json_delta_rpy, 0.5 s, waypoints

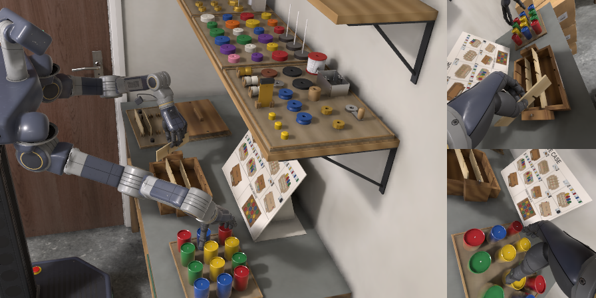R 568 -444 948, 0 0 -100, 73 68 0, 96, tips 15 -12 123, 21 106 124, 4 106 125, -13 107 122, -28 104 102. L 521 41 967, -1 4 -100, -39 92 4, 0, tips 17 -42 123, 21 -57 123, 4 -54 122, -10 -40 66, -22 -39 60. Base. Camera 269 -1533 2026, 23 80 -56, 97 -24 5

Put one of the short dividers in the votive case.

{"right": {"position": {"x": 0.0, "y": -1.0, "z": -0.4}, "thumb": {"thumb_x": -0.1, "thumb_y": 0.1, "thumb_z": 0.0}}, "left": {"position": {"x": 8.6, "y": -162.7, "z": -0.1}, "rotation": {"roll": 0.4, "pitch": 0.5, "yaw": -30.5}, "thumb": {"thumb_x": 1.5, "thumb_y": -13.9, "thumb_z": -5.7}, "index": {"index_x": -0.3, "index_y": 6.9, "index_z": -2.6}, "middle": {"middle_x": 0.7, "middle_y": 5.9, "middle_z": -3.2}, "ring": {"ring_x": -0.1, "ring_y": -0.1, "ring_z": 0.5}, "little": {"little_x": 0.7, "little_y": 0.0, "little_z": -0.1}}}
